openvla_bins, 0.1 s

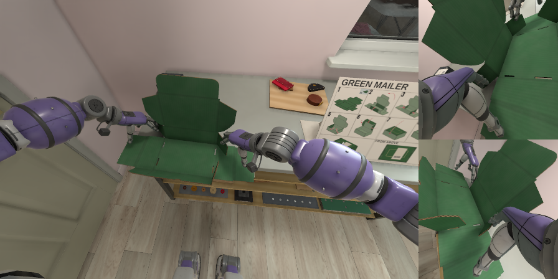R 93 49 596, -4 52 85, -59 -70 40, 96, tips 15 -12 123, 23 107 124, 6 107 125, -10 40 66. L -279 -21 679, -3 58 81, -80 47 -37, 96, tips 15 12 123, 23 -105 125, 6 -106 125, -10 -40 66. Base. Head 5 55. Camera 1382, 0 -57 -82

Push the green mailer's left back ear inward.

127 127 125 128 128 128 253 128 128 128 128 128 128 128 128 128 128 128 128 128 128 128 128 128 128 255 128 128 128 128 128 128 128 128 128 128 128 128 128 128 128 128 128
